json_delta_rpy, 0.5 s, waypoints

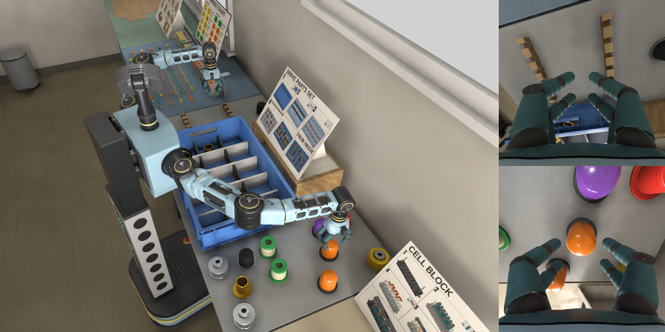R 430 -628 96, 0 0 -100, 98 -21 0, 57, tips 18 -37 131, 19 36 131, -19 37 131, -19 -37 131. L 507 343 190, 0 0 -100, 90 -43 0, 19, tips 19 17 131, 19 -18 131, -19 -17 131, -19 18 131. Base. Camera -257 -1121 1241, 40 60 -69, 82 -57 -1

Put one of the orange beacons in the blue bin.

{"right": {"position": {"x": -1.0, "y": 2.7, "z": -40.0}, "rotation": {"roll": -0.1, "pitch": 0.0, "yaw": 0.0}, "grip": 0.55, "thumb": {"thumb_x": 0.0, "thumb_y": -2.0, "thumb_z": 0.0}, "index": {"index_x": 0.0, "index_y": 2.0, "index_z": 0.0}, "middle": {"middle_x": 0.0, "middle_y": 2.0, "middle_z": 0.0}, "ring": {"ring_x": 0.0, "ring_y": -2.0, "ring_z": 0.0}}, "left": {"rotation": {"roll": -0.1, "pitch": 0.0, "yaw": 0.0}}, "base": {"forward": 0.1, "left": 0.1, "turn_left": 0.0}}
